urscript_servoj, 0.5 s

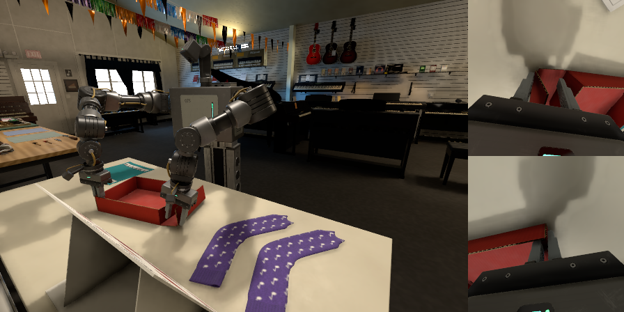R joints 98 17 -118 79 -67 12 -30, 596 -189 841, 1 -1 -100, 4 -100 1, 9. L joints 97 24 -118 87 -51 14 -22, 581 153 832, 2 -27 -96, 4 -96 27, 46. Torso joints 684. Base. Camera 1098 591 1254, -88 -37 -30, -38 92 -2
servoj([1.7119, 0.2987, -2.0517, 1.3719, -1.1680, 0.2088, -0.5240]) # right
rq_move(235) # right
servoj([1.6961, 0.4157, -2.0639, 1.5164, -0.8824, 0.2400, -0.3770]) # left
rq_move(147) # left
set_torso([0.684])
set_base([0.000, 0.000, 0.0000])

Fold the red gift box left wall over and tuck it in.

servoj([1.6981, 0.2889, -2.0540, 1.3540, -1.1595, 0.2172, -0.5290]) # right
rq_move(255) # right
servoj([1.6579, 0.5340, -1.9767, 1.5562, -0.7560, 0.3032, -0.4213]) # left
rq_move(54) # left
